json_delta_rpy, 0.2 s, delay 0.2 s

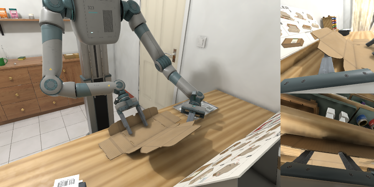R 548 -3 20, 72 8 -69, -11 99 0, 99. L 728 183 57, 49 -84 -25, -86 -51 0, 0. Base. Camera 1107 -373 567, -74 50 -45, 55 83 2

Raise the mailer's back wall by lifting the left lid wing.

{"right": {"position": {"x": -0.1, "y": 0.4, "z": 0.1}}, "left": {"position": {"x": -29.3, "y": -11.2, "z": 18.8}, "rotation": {"roll": 6.7, "pitch": 2.4, "yaw": -6.3}}}
